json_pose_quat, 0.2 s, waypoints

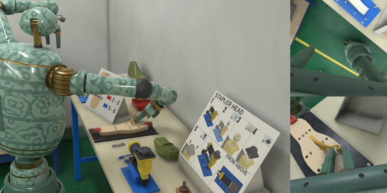R 500 -214 48, -39 61 -69, 84 54 1, 18. L 404 428 332, 0 0 -100, 0 -100 0, 110. Base. Camera -711 -1640 861, 62 70 -35, 75 -66 1
{"right": {"position": [0.500, -0.214, 0.048], "rotation": [0.346, -0.441, -0.806, -0.192], "gripper": 0.018}, "left": {"position": [0.404, 0.428, 0.332], "rotation": [0.001, -1.000, 0.000, 0.001], "gripper": 0.110}, "base": [0.000, 0.000, 0.000]}

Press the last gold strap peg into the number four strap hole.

{"right": {"position": [0.505, -0.225, 0.051], "rotation": [0.319, -0.447, -0.817, -0.177]}, "left": {"position": [0.404, 0.427, 0.332]}}
